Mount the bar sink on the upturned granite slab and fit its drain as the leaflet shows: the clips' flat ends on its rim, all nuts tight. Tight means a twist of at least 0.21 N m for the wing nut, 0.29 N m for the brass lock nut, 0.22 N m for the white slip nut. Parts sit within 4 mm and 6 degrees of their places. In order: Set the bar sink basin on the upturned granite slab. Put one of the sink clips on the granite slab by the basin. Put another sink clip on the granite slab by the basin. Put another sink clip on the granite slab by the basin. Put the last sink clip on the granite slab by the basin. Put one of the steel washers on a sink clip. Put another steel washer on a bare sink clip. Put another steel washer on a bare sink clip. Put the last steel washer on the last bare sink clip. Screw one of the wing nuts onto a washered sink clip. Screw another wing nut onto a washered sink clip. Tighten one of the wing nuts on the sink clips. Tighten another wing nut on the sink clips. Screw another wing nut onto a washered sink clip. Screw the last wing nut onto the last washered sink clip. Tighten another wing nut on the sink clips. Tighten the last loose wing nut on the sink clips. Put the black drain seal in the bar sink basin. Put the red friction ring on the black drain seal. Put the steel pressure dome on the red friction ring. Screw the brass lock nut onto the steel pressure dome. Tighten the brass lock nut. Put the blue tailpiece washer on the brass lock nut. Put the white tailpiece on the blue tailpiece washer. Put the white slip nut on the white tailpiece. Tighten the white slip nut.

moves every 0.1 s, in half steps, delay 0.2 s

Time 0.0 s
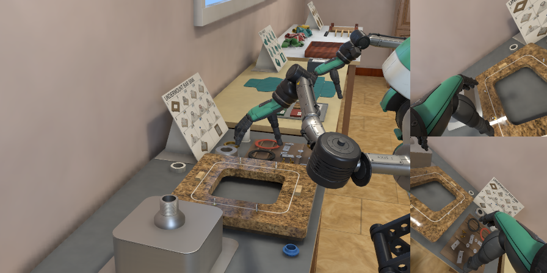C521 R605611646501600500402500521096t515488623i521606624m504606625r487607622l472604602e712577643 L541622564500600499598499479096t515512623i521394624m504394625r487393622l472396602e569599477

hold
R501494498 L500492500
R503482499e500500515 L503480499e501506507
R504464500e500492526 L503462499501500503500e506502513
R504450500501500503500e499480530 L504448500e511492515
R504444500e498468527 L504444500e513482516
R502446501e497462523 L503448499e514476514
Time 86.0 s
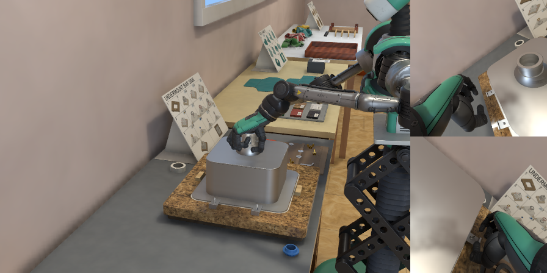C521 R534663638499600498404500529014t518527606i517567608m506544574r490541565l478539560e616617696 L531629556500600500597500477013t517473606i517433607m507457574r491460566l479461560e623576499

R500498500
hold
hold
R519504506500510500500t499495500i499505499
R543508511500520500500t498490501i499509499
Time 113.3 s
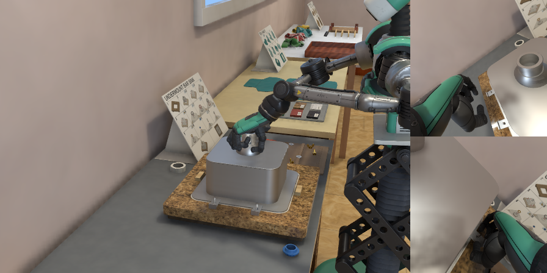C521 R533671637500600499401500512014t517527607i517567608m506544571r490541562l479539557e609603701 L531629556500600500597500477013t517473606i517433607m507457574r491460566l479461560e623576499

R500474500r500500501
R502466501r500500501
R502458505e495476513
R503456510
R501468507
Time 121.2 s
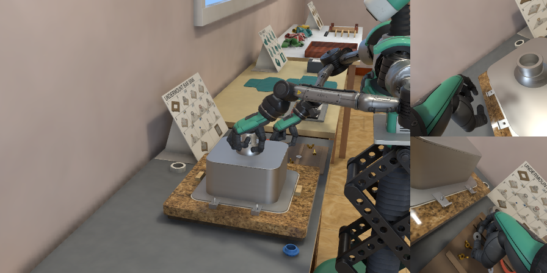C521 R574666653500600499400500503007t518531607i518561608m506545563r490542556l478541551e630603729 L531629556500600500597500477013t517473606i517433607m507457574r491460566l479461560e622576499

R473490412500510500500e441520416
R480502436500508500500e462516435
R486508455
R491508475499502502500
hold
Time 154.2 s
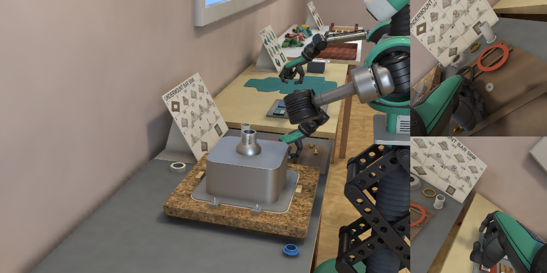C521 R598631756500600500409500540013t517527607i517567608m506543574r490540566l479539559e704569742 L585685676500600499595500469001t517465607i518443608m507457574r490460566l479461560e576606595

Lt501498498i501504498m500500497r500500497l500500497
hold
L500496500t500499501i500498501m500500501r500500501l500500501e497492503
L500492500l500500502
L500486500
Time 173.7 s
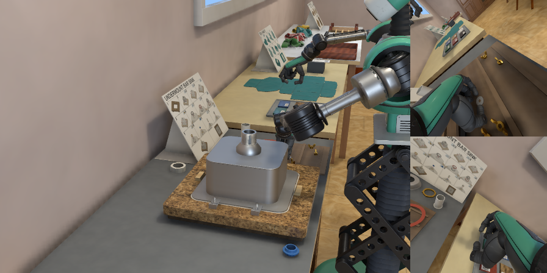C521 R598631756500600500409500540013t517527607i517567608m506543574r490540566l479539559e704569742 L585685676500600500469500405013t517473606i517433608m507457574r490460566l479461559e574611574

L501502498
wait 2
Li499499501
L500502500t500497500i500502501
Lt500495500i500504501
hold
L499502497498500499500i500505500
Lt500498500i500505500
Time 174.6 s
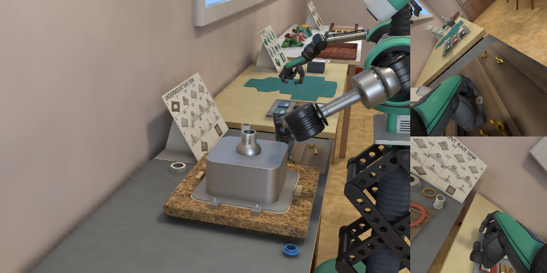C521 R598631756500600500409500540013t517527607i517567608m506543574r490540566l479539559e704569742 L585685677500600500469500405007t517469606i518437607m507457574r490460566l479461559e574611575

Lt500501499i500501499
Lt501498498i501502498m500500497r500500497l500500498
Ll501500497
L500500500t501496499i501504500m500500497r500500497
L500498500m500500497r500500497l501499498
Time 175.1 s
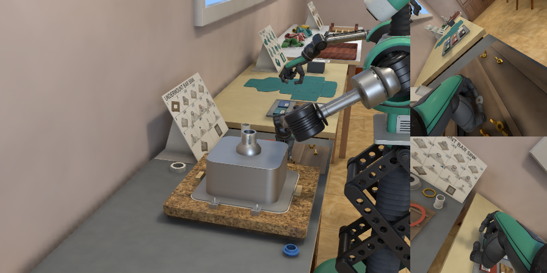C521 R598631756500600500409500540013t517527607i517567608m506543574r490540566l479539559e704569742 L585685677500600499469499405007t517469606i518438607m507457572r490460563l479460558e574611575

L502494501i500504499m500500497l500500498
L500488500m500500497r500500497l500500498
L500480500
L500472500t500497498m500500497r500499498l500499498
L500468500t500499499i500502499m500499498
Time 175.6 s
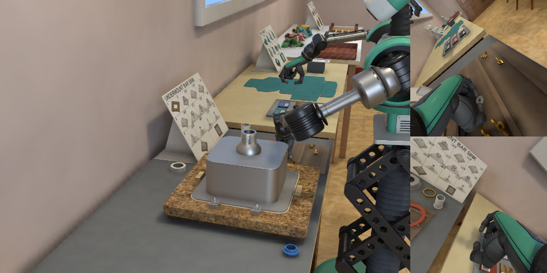C521 R598631756500600500409500540013t517527607i517567608m506543574r490540566l479539559e704569742 L585683677500600499469499405006t518469607i518438608m507457567r491460560l479460554e574611574

L499468502m500499500r499499500
L499476502l500500501
L500486500m500500502r500500501
hold
hold
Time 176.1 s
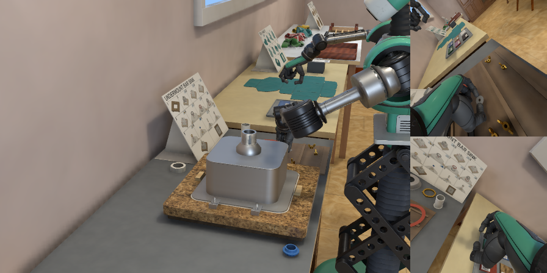C521 R598631756500600500409500540013t517527607i517567608m506543574r490540566l479539559e704569742 L585677677500600499469499405007t518469607i518438608m507456567r490459559l478459554e572608573

hold
L496484483
L489468463
L478448442
L475436429
L470426419e491452416
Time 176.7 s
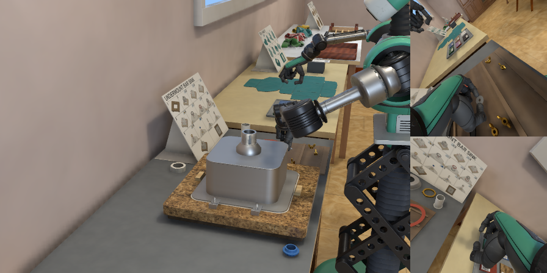C521 R598631756500600500409500540013t517527607i517567608m506543574r490540566l479539559e704569742 L583673672500600499469499405007t518469607i518438608m507456568r490459560l478459554e571605566

L470422415t500497499i501504499
L469420412m500500499
L469420412t500496498i501505498r499499499l500500499
L469422412m500500498
L469422412m500500498r500499498
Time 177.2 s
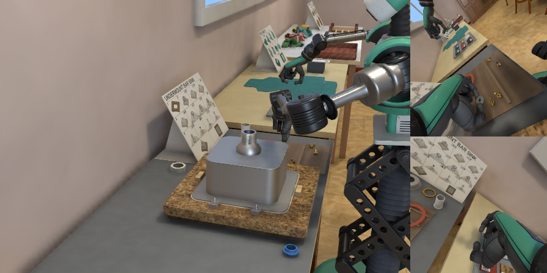C521 R597631756500600500409500540013t517527607i517567608m506543574r490540566l479539559e704569742 L576654652499600500469500405007t517469607i518438608m507456567r490459560l478459554e572594544

L469422412l501500499
L467424409499496497500
L467434405499482497500e552454420
L464446397498466499500
L461456394500456500500
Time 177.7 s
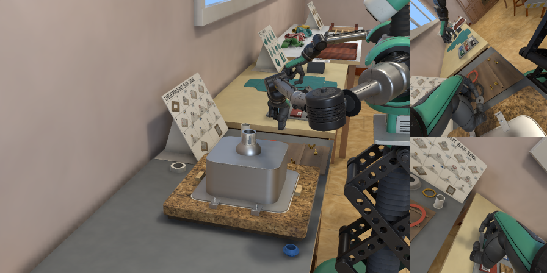C521 R598631756500600500409500540013t517527607i517567608m506543574r490540566l479539559e704569742 L568635630500600500471500404007t517469607i518438608m507456565r490458558l479459553e581584524

L462460390501450498500
L462462390499448497500
L460462389498446499500
L460466391498446499500
L462470392500446500500
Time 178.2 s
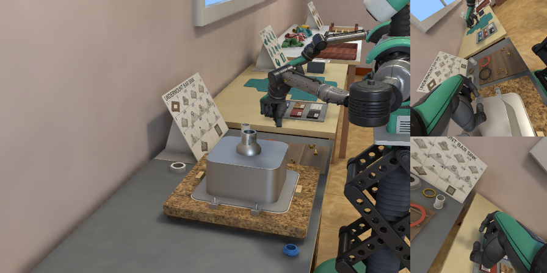C521 R598631756500600500409500540013t517527607i517567608m506543574r490540566l479539559e704569742 L558625603500600500511500401007t517469607i518438608m507456565r490458558l479459553e604575506

L464484397500450500500
L465500400500452500500
L464524402498452499500
L464542402498452499500e554490489
L466554402498452499500
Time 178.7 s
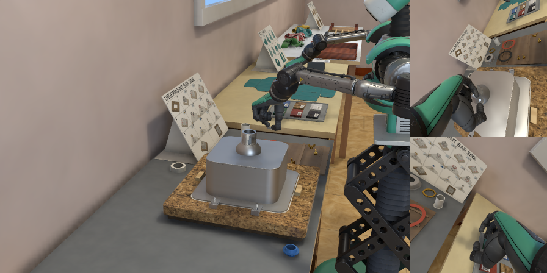C521 R598631756500600500409500540013t517527607i517567608m506543574r490540566l479539559e704569742 L549621577500600501553500415007t517469607i518438608m507456565r490458558l479459553e624569499

L468558407500456500500
L475570423499464502500
L480582442499472502500
L485598462499480502500
L490608472500486500500
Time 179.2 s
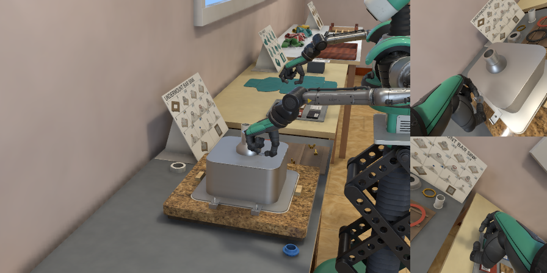C521 R598631756500600500409500540013t517527607i517567608m506543574r490540566l479539559e704569742 L541636555500600500580500440007t517469607i518438608m507456565r490458558l479459553e630567498

L493606480500490500500
L494592483499492502500
L496570488499494502500
L499548493497496501500
L500524496
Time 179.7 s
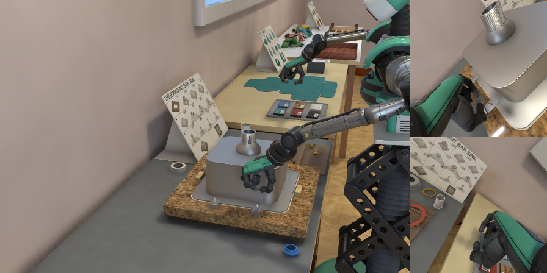C521 R597631756500600500409500540013t517527607i517567608m506543574r490540566l479539559e704569742 L539660548500600501586500450007t517469607i518438608m507456565r490458558l479459553e622570499

hold
hold
hold
L501504507
L504508512501500498500
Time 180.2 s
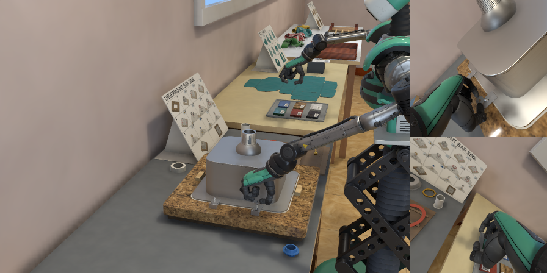C521 R598631756500600500409500540013t517527607i517567608m506543574r490540566l479539559e704569742 L539665548500600500587500451007t517469607i518438608m507456565r490458558l479459553e621571500

L502510512
L500508504
hold
hold
hold
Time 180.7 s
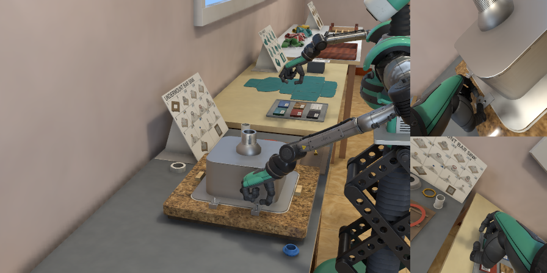C521 R598631756500600500409500540013t517527607i517567608m506543574r490540566l479539559e704569742 L539667549501600500587499451007t517469607i518438608m507456565r490458558l479459553e619572500

L500500500
L500502500500498500500
L500504500
L500506500
L500506500
L502506501
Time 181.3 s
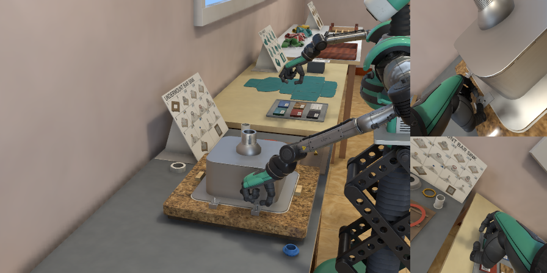C521 R598631756500600500409500540013t517527607i517567608m506543574r490540566l479539559e704569742 L539667549501600500587499452007t517469607i518438608m507456565r490458558l479459553e619572500

hold
hold
hold
L500506500
L500510500
L500514500
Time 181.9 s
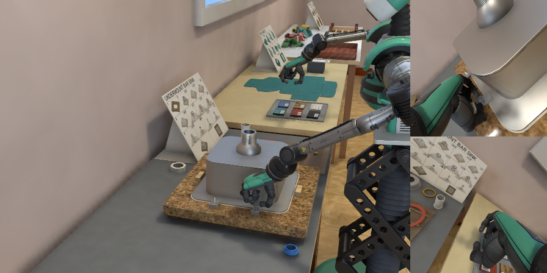C521 R598631756500600500409500540013t517527607i517567608m506543574r490540566l479539559e704569742 L539668549501600500587499452007t517469607i518438608m507456565r490458558l479459553e618572500

L500512500
L500512500
L500508500t500497499
Lt500499499i500502499
Lt500501500i500499500
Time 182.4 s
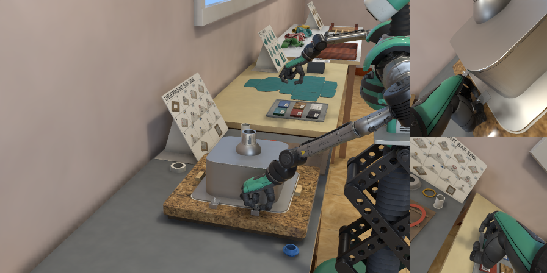C521 R598631756500600500409500540013t517527607i517567608m506543574r490540566l479539559e704569742 L539672549501600500587499452007t517469607i518438608m507456565r490458558l479459553e617573501

Li500498500
Lt500503500i500497500
Lt500503500i500497500
Lt500503500i500496500
Li499496500
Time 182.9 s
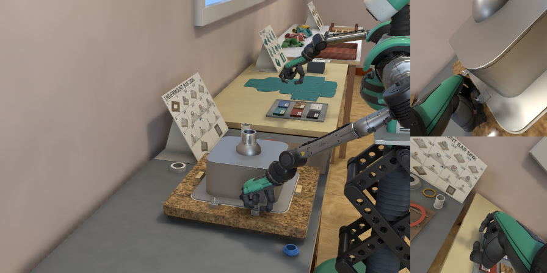C521 R598631756500600500409500540013t517527607i517567608m506543574r490540566l479539559e704569742 L539672549501600500587499452010t517471607i518436608m507456565r490458558l479459553e617573501

Lm500500503r500500502l500500502
L500496500i500499500m500501506r500502503l500501502
L500494500m500500506r500503504l501502503
L500488500i500501500m500500505r500502504l501502503
L500482500m499500503r500501503
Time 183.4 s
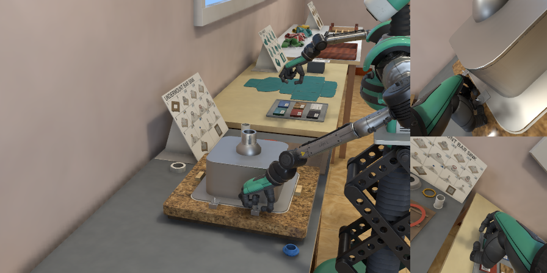C521 R598631756500600500409500540013t517527607i517567608m506543574r490540566l479539559e704569742 L539671549501600500587499452014t517473607i517432608m507457569r490459560l479460554e617573501

L500472500m499500502r500500502l500500502
L501464498r500500502
L500458496m500500501l500500501e524494494
L499456491l500500501
L498470495r500499501l500500501
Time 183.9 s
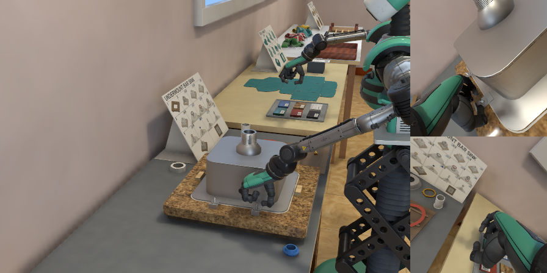C521 R598631756500600500409500540013t517527607i517567608m506543574r490540566l479539559e704569742 L539665549501600500587499452014t517473607i517433608m506456573r490461564l479461558e621571500

L499486497
Ll500499501
hold
hold
hold
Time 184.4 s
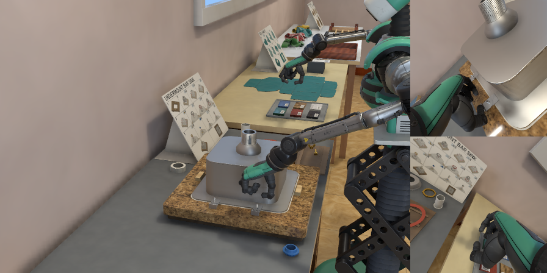C521 R598631756500600500409500540013t517527607i517567608m506543574r490540566l479539559e704569742 L539660548501600500587499451013t517473607i517433608m506457574r490460566l479461560e623570499

L500478504500502500500t500498500i500502500
L502452512t500497499i500503499l500500499
L501422518502504501500t500498500i500502500l500501500
L504408523500504500500t500499499i500502499
L501400529500506500500t500501500i500500501l500500501
L502400538500508500500t500501500i500499500
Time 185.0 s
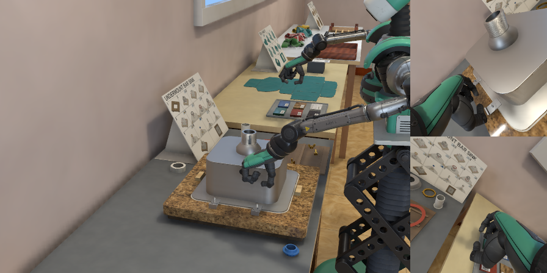C521 R598631756500600500409500540013t517527607i517567608m506543574r490540566l479539559e704569742 L539647551500600500586500449010t517471606i517435608m506457574r490460566l478461559e627568499

L504410555500512500500i500499500
L506420571500514500500i500500499
L508428587501516498500i500501500
L508430592501518498500t500499500
L509440594501518498500
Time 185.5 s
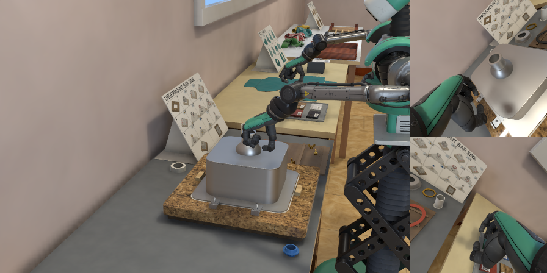C521 R598631756500600500409500540013t517527607i517567608m506543574r490540566l479539559e704569742 L540625566500600500581500441011t517472606i518435608m506457574r490460566l478461560e625568499

L511456595500520500500
L515476603502522501500
L519492609502522501500
L522512612500522500500
L522526610500522500500e419526541
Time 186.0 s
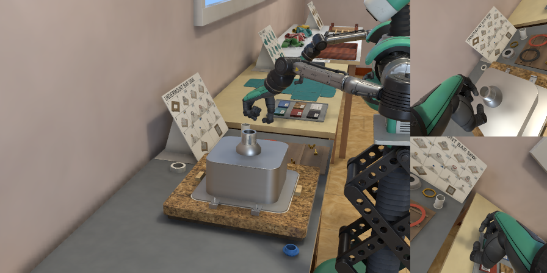C521 R598631756500600500409500540013t517527607i517567608m506543574r490540566l479539559e704569742 L544616591500600500569500428010t518471606i518435608m506457574r490460566l478461560e608573504

L524538607500524500500e423522547
L527544604502522501500
L532550601500522500500
L537552601500522500500
L540548600502524501500
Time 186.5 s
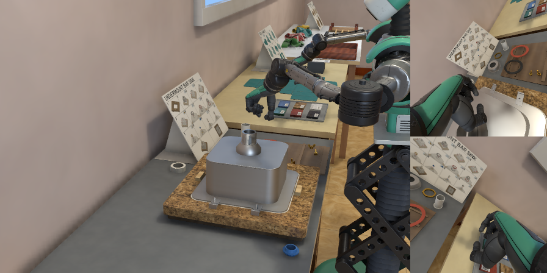C521 R598631756500600500409500540013t517527607i517567608m506543574r490540566l479539559e704569742 L550625617501600499554499416010t518471606i518435608m506457574r490460566l478461560e589580516

L543550597502522501500e446532569
L545548596502522501500
L551550594502522501500
L553550593502522501500
L557550590500522500500
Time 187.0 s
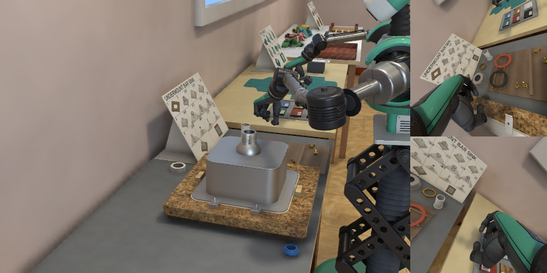C521 R598631756500600500409500540013t517527607i517567608m506543574r490540566l479539559e704569742 L561637642500600500536500407010t518471606i518435608m506457574r490460566l478461560e575588534

L559548589500522500500
L564550586502522501500e481532585
L565550584502522501500
L568548583502522501500
L569548580500522500500
